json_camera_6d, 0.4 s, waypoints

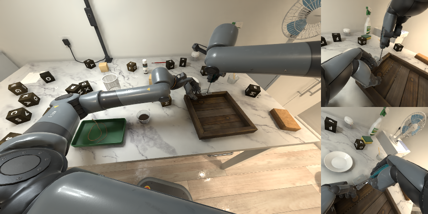R 255 -137 528, 1 65 76, 74 -51 43, 1, tips 25 36 122, 25 62 125, 6 45 118, -14 43 56. L 183 -66 551, 66 67 33, -43 71 -57, 34, tips 17 -22 124, 26 -72 125, 6 -72 124, -15 -73 121. Base. Head 13 50. Camera 442, 0 -65 -76
{"right": {"position": [0.255, -0.137, 0.528], "rotation": [-0.670, -0.560, 0.486, 0.742, -0.511, 0.434], "gripper": 0.001, "thumb": [0.025, 0.036, 0.122], "index": [0.025, 0.062, 0.125], "middle": [0.006, 0.045, 0.118], "ring": [-0.014, 0.043, 0.056]}, "left": {"position": [0.183, -0.066, 0.551], "rotation": [0.614, -0.234, -0.754, -0.426, 0.706, -0.566], "gripper": 0.034, "thumb": [0.017, -0.022, 0.124], "index": [0.026, -0.072, 0.125], "middle": [0.006, -0.072, 0.124], "ring": [-0.015, -0.073, 0.121]}, "base": [0.000, 0.000, 0.000], "head": [0.219, 0.866]}

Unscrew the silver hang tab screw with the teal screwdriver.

{"right": {"position": [0.259, -0.131, 0.533], "rotation": [-1.000, 0.012, -0.008, -0.014, -0.750, 0.662], "gripper": 0.001, "thumb": [0.023, 0.052, 0.116], "index": [0.024, 0.046, 0.120], "middle": [0.006, 0.047, 0.119], "ring": [-0.013, 0.043, 0.056]}, "left": {"position": [0.184, -0.059, 0.561], "rotation": [0.623, -0.251, -0.741, -0.424, 0.689, -0.589], "gripper": 0.035, "thumb": [0.017, -0.021, 0.124], "index": [0.026, -0.072, 0.125], "middle": [0.006, -0.072, 0.125], "ring": [-0.015, -0.078, 0.123]}, "base": [0.000, 0.000, 0.000], "head": [0.219, 0.866]}
